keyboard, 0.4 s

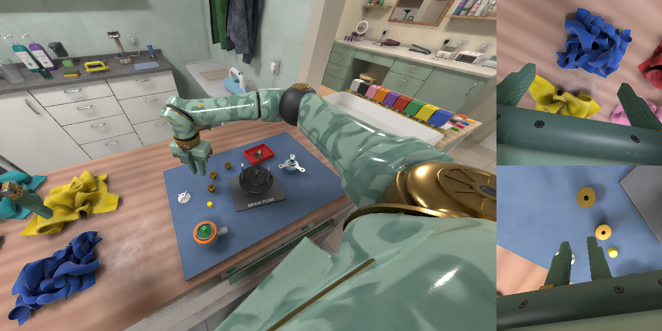R -167 417 377, 1 100 0, 97 -1 -24, 22. L -461 310 129, 0 100 0, -77 0 -64, 110. Base. Head -40 46. Camera 516, 0 72 70, 100 0 0

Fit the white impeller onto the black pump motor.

R> a54 f29 s43
